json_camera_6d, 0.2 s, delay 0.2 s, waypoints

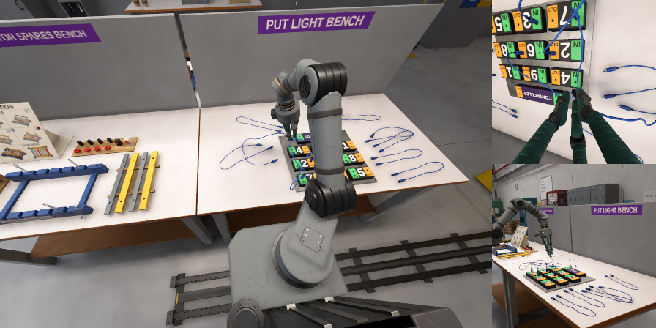R 228 -141 876, 30 50 81, -59 77 -25, 16. Base. Head -8 55. Camera 780, 0 -57 -82
{"arm": {"position": [0.228, -0.141, 0.876], "rotation": [0.750, 0.404, -0.524, -0.590, 0.768, -0.251], "gripper": 0.016}, "base": [0.000, 0.000, 0.000], "head": [-0.140, 0.960]}

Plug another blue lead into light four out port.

{"arm": {"position": [0.300, -0.147, 0.884], "rotation": [0.668, 0.692, -0.273, -0.730, 0.540, -0.419], "gripper": 0.006}, "base": [0.000, 0.001, 0.000], "head": [-0.142, 0.960]}
